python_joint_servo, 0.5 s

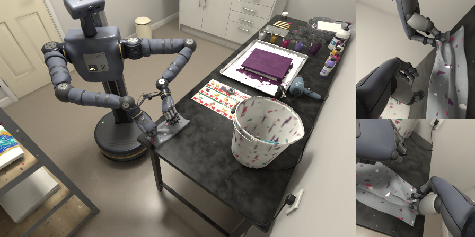R joints 82 -17 -94 62 -121 50 -130, 518 297 40, -2 14 -99, 74 66 8, 0, tips 15 39 125, 24 50 126, 6 51 126, -10 43 56, -22 42 51. L joints 93 95 -119 135 -5 -52 60, 467 417 69, 47 46 -75, -88 28 -37, 36, tips 15 -21 124, 21 -72 125, 4 -72 125, -12 -73 122, -27 -75 109. Torso joints 558. Camera 1177 351 898, -66 8 -75, 12 99 0
right.servo_j([1.431, -0.296, -1.644, 1.075, -2.116, 0.864, -2.269])
right.gripper.move(0.000)
right.move_thumb(0.015, 0.039, 0.125)
right.move_index(0.024, 0.050, 0.126)
right.move_middle(0.006, 0.051, 0.126)
right.move_ring(-0.010, 0.043, 0.056)
right.move_little(-0.022, 0.042, 0.051)
left.servo_j([1.618, 1.662, -2.078, 2.360, -0.089, -0.911, 1.055])
left.gripper.move(0.036)
left.move_thumb(0.015, -0.021, 0.124)
left.move_index(0.021, -0.072, 0.125)
left.move_middle(0.004, -0.072, 0.125)
left.move_ring(-0.012, -0.073, 0.122)
left.move_little(-0.027, -0.075, 0.109)
torso.move(0.558)

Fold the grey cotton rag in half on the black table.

right.servo_j([1.417, -0.284, -1.616, 1.136, -2.157, 0.966, -2.265])
right.move_thumb(0.016, 0.058, 0.119)
right.move_index(0.022, 0.043, 0.123)
right.move_middle(0.006, 0.042, 0.122)
right.move_little(-0.021, 0.041, 0.051)
left.servo_j([1.618, 1.662, -2.080, 2.360, -0.091, -0.911, 1.058])
left.move_index(0.021, -0.073, 0.125)
left.move_ring(-0.012, -0.072, 0.121)
left.move_little(-0.028, -0.074, 0.109)
